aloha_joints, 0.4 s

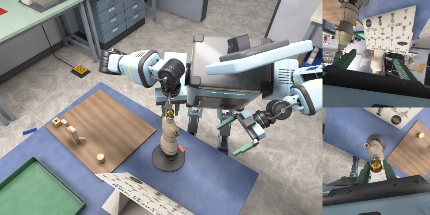R joints -13 128 82 114 130 -105 -127, 364 -244 358, 0 0 -100, 21 -98 0, 38. L joints -7 147 55 126 80 -9 52, 449 -19 333, 40 -79 -47, 89 45 -1, 110. Torso joints 389. Base. Camera 960 -208 1092, -64 -8 -76, -11 99 0
[-0.116, 2.566, 0.956, 2.203, 1.395, -0.156, 0.911, 1.00, -0.226, 2.226, 1.424, 1.993, 2.265, -1.835, -2.215, 0.35, 0.389, 0.000, 0.000, 0.000]

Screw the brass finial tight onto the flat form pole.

[-0.116, 2.565, 0.956, 2.204, 1.394, -0.156, 0.911, 1.00, -0.224, 2.226, 1.423, 1.993, 2.266, -1.834, -2.206, 0.19, 0.389, 0.000, 0.000, 0.000]
